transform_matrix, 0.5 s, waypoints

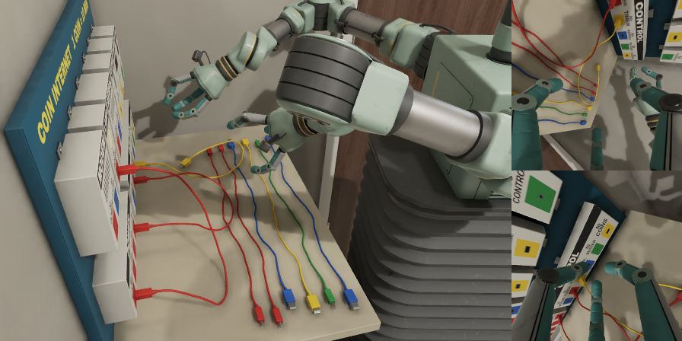R 673 -240 1024, 82 18 -55, -54 -11 -84, 27, tips 0 -22 147, 19 11 146, -19 11 147. L 470 -89 1018, 67 -47 -57, 70 12 71, 110, tips 0 63 147, 54 -32 146, -55 -31 147. Base. Camera 450 703 1504, 1 -81 -58, -100 -2 0
right matrix: 0.212 -0.538 0.816 0.673 -0.977 -0.114 0.179 -0.240 -0.003 -0.835 -0.550 1.024; gripper: 0.027; thumb: 0.000 -0.022 0.147; index: 0.019 0.011 0.146; middle: -0.019 0.011 0.147
left matrix: 0.264 0.697 0.667 0.470 0.872 0.124 -0.474 -0.089 -0.413 0.707 -0.575 1.018; gripper: 0.110; thumb: 0.000 0.063 0.147; index: 0.054 -0.032 0.146; middle: -0.055 -0.031 0.147
base: 0.000 0.000 0.000

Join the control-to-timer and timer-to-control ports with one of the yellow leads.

right matrix: 0.485 -0.580 0.655 0.643 -0.875 -0.324 0.360 -0.247 0.003 -0.747 -0.664 0.925; gripper: 0.028
left matrix: 0.264 0.696 0.667 0.470 0.872 0.124 -0.474 -0.090 -0.413 0.707 -0.574 1.018; index: 0.054 -0.031 0.147
